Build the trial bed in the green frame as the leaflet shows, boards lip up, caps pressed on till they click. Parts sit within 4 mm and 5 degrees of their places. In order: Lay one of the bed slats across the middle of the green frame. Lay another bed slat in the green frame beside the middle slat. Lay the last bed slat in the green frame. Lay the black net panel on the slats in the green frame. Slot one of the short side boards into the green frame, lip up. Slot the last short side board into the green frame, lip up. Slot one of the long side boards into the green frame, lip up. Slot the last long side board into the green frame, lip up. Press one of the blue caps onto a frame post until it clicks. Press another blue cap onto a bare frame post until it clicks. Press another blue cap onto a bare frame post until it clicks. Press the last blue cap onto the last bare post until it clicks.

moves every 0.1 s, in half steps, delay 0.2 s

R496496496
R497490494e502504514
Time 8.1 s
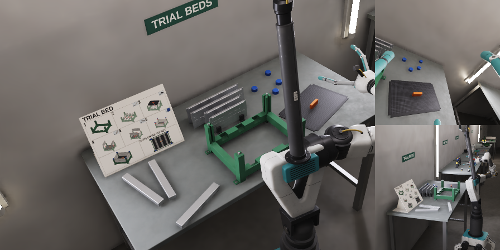C541 R625744583478529593597495524175t500404700i583548700m417548700e703783526

R497478491e503488524
R499460490503500500500e503470533
R499442490e505450531
R499434490e506440527
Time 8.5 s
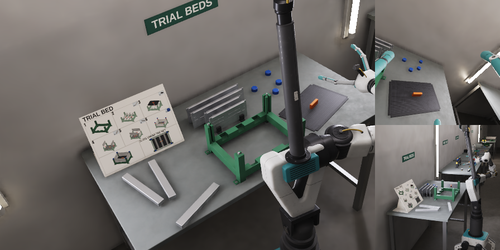C541 R625741583478529593597495524175t500404700i583548700m417548700e703780528

R497430491e506434524
R497434494e505436523
R494434497e505436523
R496434498e503436521
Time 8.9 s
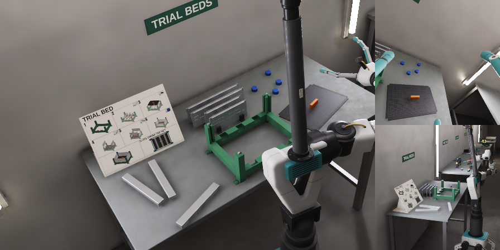C541 R625732582478528593597495524175t500404700i583548700m417548700e704770530

R493430498e503434521
R493434498e503438521
R493436501e502438523
R493442501e501444524
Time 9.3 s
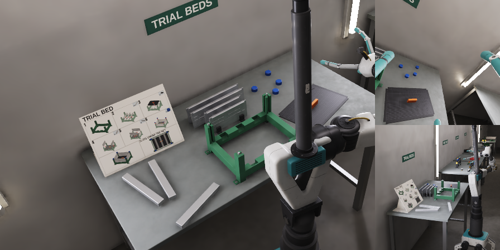C541 R625722582478529593597495524175t500404700i583548700m417548700e705759531

R493454501497500500500e501454524
R492470500
R492482500
hold
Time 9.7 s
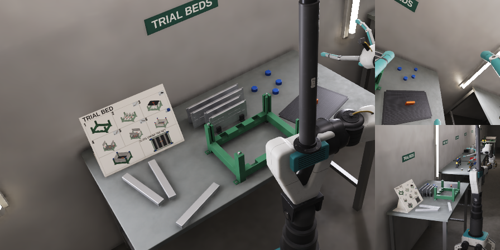C541 R625715583478529593597495524175t500404700i583548700m417548700e705751533

hold
hold
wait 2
R489494500500500503500
R481496504496498507500
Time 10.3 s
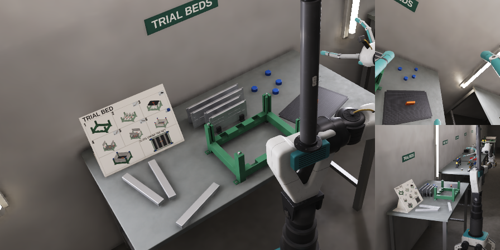C541 R625715583478530593597495524175t500404700i583548700m417548700e705750534

R470498512491496514500e494502535
R458500520487494521500e490500553
R447502528482492528500e482496569
R432504533476490533500e477494578
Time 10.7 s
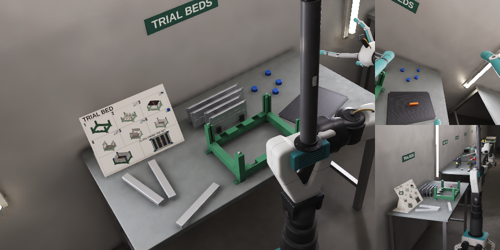C541 R622716585475532592597502526175t500404700i583548700m417548700e704749538

R418508535470490536500e470490585
R404512538463490540500e464486591
R390518537457492542500e458486593
R377522535452492545500
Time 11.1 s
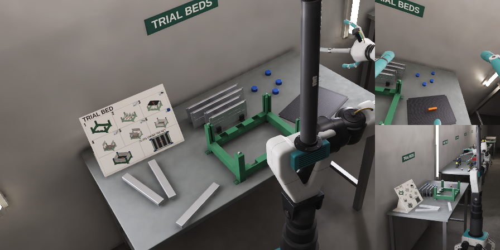C541 R612718590464538585593523529175t500404700i583548700m417548700e699747554

R366528532447494543500
R356536524440496542500
R347544517438500539500e416482603
R338552505434504534500e404480603
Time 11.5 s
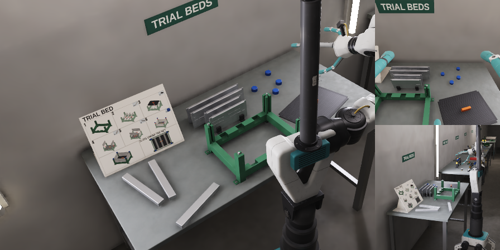C541 R592723596451549572583551522175t500404700i583548700m417548700e688743573

R335558493432508530500
R334566480431512523500
R336572470431516517500
R342578459434518512500e364482580
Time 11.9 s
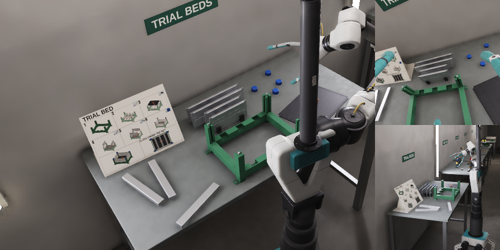C541 R567733595443562553573568498175t500404700i583548700m417548700e670739591

R349582446439522505500e363480570
R359586437443524501500e366484559
R371588432448526497500e369484548
R384588431454528494500
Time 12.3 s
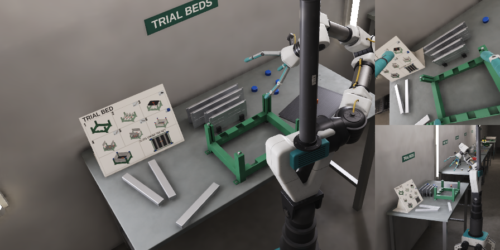C541 R543746588445575536568566467175t500404700i583548700m417548700e647734604

R398584431459528491500
R412582429466526490500
R426576435471526489500e393492512
R440570441476524489500
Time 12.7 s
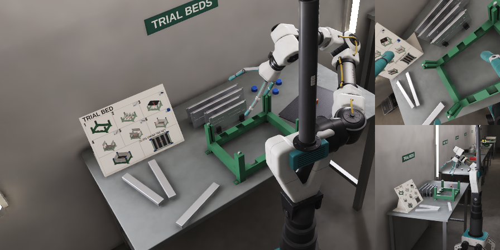C541 R527760577452584525564553444175t500404700i583548700m417548700e626732609

R451560447482520489500
R463550455486518491500
R472538464490514493500
R481526474493510496500
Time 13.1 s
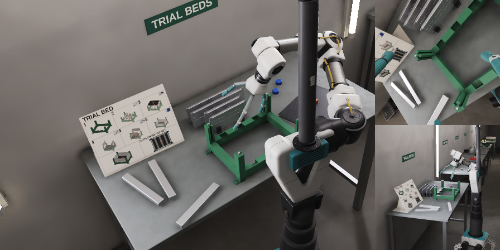C541 R519771569460589521559542431175t500404700i583548700m417548700e612730610

hold
R495506491
hold
hold
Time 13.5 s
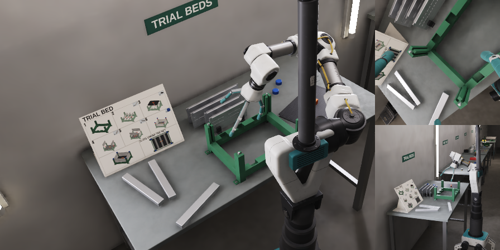C541 R517775566463591520557539427175t500404700i583548700m417548700e607730610

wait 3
R499498496
R497498494
hold
R497496494
hold
hold
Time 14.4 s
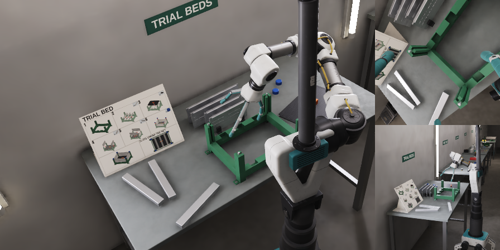C541 R517775566462591519557539427175t500404700i583548700m417548700e606730610

hold
hold
B498503502
B491511506
B483522512
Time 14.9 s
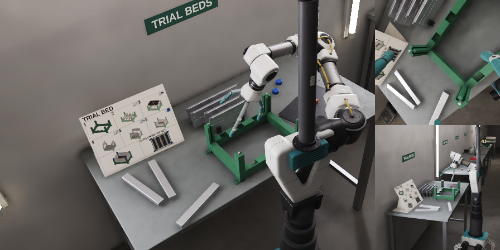C541 R517774566462591519557539427175t500404700i583548700m417548700e606730610

B474533517
B467542522
B462549526
B460551528
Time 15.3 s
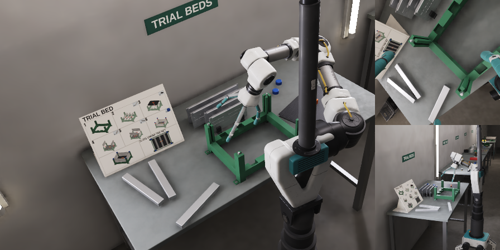C541 R509774554461591518559539429175t500404700i583548700m417548700e591729598

B459550527
B461547526
B465542523
B471534520
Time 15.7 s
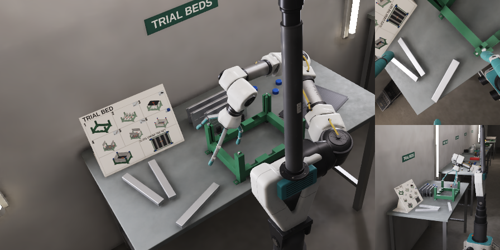C541 R488775524461591515565539434175t500404700i583548700m417548700e570730576

B479525514
B488515508
hold
hold
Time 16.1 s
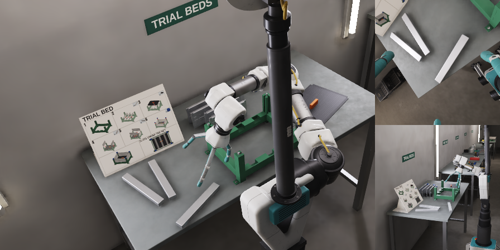C541 R479774505460591513568539438175t500404700i583548700m417548700e561730564

hold
hold
hold
hold
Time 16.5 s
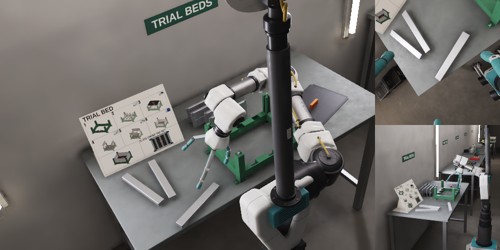C541 R480774506460591513568539438175t500404700i583548700m417548700e561730564

R495500494
hold
hold
hold
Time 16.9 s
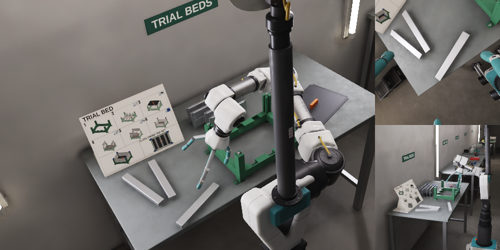C541 R479775505460591513568539438175t500404700i583548700m417548700e560730564

R489526500500500489500t500502500i498499500m502499500
R476556503501502477500t500508500i493496500m507496500
R463596507501502466500t500512500i490494500m510494500
R453622511501502460500t500511500i490494500m510494500
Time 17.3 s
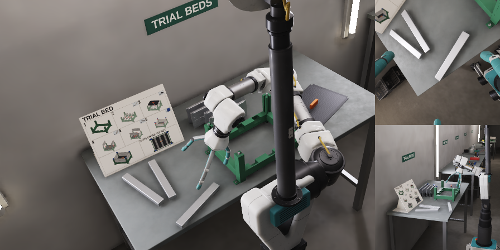C541 R478778505463592513569536438172t500407700i580546700m420546700e558731563

R453640511502502455500t500511500i490495500m509495500
R453648511502504455500t500511500i490495500m510495500
R457652510503504453500t500511500i491495500m509495500
R463652507503504456500t500511500i491494500m509494500
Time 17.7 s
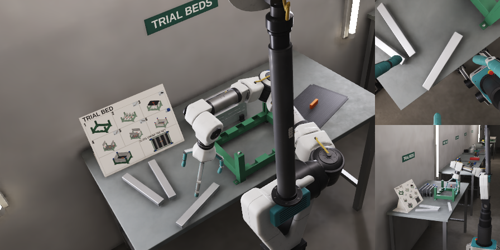C541 R473798508485598513575520437141t500423700i566539700m433539700e544739561

R473640503503502462500t500511500i491494500m509494500
R483620502503502468500t500511500i490494500m510494500
R489580500t500511500i490495500m510495500
R496544498t500511500i490495500m510495500
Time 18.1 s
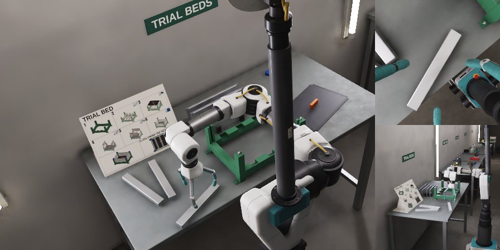C541 R469820509507599514576503436113t500438700i554531700m445531700e532749556

Rt500511500i490494500m510494500
Rt500505500i494496500m506496500
Rt500519497i477486496m523487496
Rt500502500i498499500m502499500
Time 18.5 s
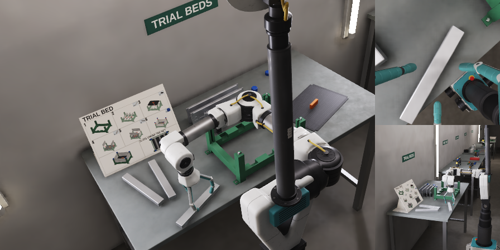C541 R469825509512598514576500435086t500451700i543525700m457525700e529752555

R499502499t500509499i490494499m510494499
R497520497t500501501i501501501m499500501
R496544496t500509500i492496500m508496500
R495560494t500511501i491495501m509495501
